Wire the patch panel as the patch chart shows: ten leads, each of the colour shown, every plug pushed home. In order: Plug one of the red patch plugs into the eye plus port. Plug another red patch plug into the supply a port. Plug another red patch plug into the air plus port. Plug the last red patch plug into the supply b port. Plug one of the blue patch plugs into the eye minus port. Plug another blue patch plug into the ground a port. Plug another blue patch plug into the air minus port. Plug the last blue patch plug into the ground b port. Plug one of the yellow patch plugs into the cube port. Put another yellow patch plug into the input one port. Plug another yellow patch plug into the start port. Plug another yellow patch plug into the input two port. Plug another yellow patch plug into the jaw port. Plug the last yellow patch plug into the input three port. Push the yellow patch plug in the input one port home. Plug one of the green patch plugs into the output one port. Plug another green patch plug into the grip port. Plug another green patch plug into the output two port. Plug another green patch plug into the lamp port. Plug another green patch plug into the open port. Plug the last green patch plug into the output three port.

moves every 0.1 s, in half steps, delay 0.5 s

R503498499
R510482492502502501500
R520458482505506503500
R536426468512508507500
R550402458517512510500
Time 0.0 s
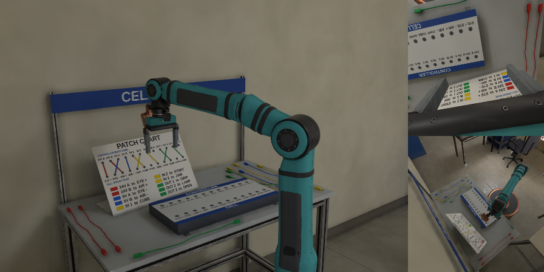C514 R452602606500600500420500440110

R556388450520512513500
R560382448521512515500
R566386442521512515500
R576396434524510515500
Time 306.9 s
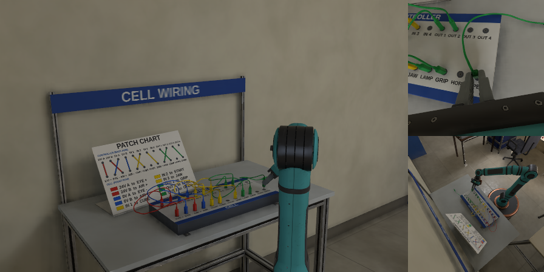C514 R559656654447577537557500582011

hold
hold
R498506499
R499512497
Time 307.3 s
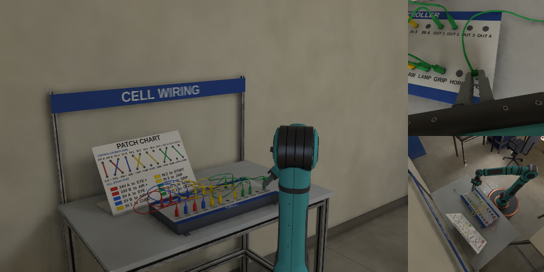C514 R559657654447577537557500582011

R498516499
R498520499
hold
hold
hold
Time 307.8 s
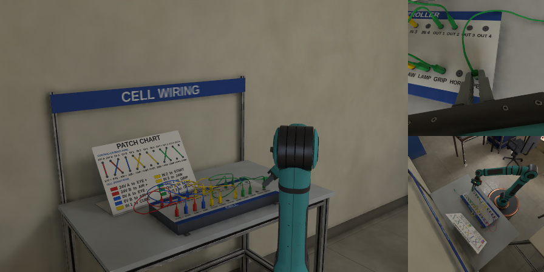C514 R559658654447577537557500582011

R498502499
R498496499
R498494499
hold
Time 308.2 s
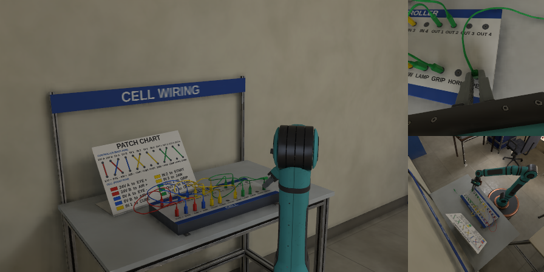C514 R559659654447576537557500582011

hold
R499496497502500501515
R499496497502500501512
R499498497
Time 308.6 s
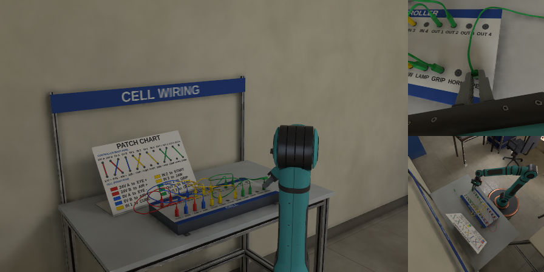C514 R559659654447577536557500582011

hold
hold
R501498498
hold
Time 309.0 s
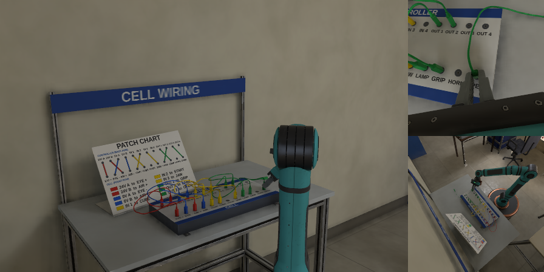C514 R559659654447577536557500582023

hold
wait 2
R510478492
R519454484498498499500
R528420482497486493500
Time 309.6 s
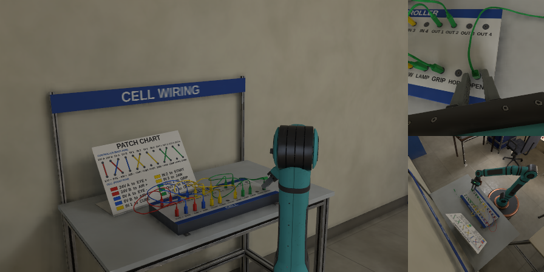C514 R559659654447577537557500582023

R527398486494472487500
R520396498490454478500
R513404510488440469500
R507418523491434464500
R506430532494430461500
R505440541499430460500
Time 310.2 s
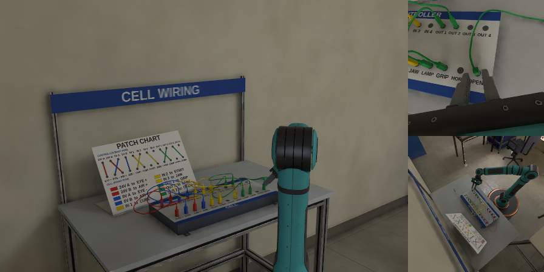C514 R562651652447578534554500584023

R506450548503432457500
R505460557508434456500
R506468562511434455500
R507478568515434457500
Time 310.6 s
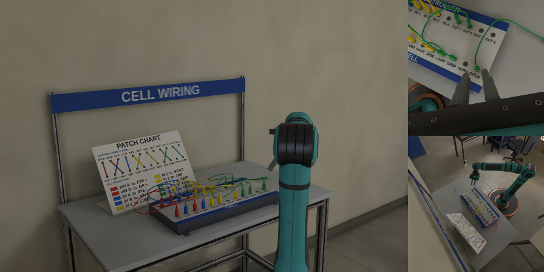C514 R564634655456589511518497598023

R509486574517434457500
R508492578522436460500
R508498582525436459500
R507508584529436461500
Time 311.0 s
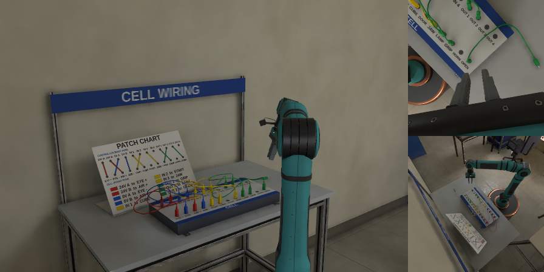C514 R566627664479598501478495597023

R504520585531436465500
R505536580534436467500
R502552574535434470500
R500570568538436472500
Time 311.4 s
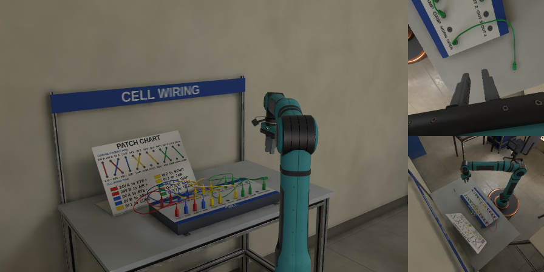C514 R567625677502600508441494581023

R497580562540438477500
R496582552538448484500
R496574540532462489500
R499550525522478495500
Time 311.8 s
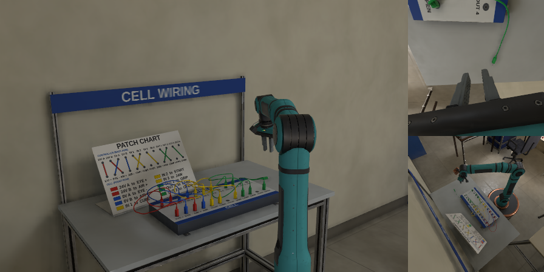C514 R568630690513596526417496556023

hold
hold
hold
hold
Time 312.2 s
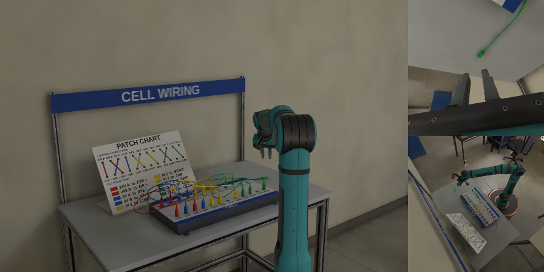C514 R567645702512585551402500522023

R498506503503512499500
R498514511503524499500
R496524518504538498500
R497528524507548497500
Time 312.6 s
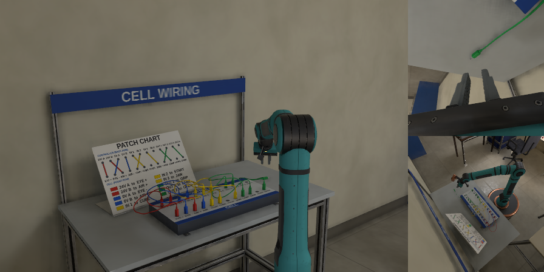C514 R567648703510582556402500518023

R496530526510556495500
R498530527512560491500
R498532527515564488500
R498536529518566485500
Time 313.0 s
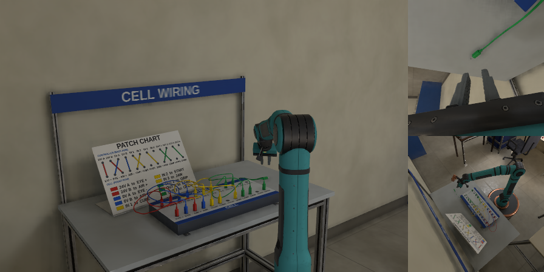C514 R567649704515582556403500526023

R500538531521568478500
R501540529523566474500
R503546525522562469500
R506550520521554470500
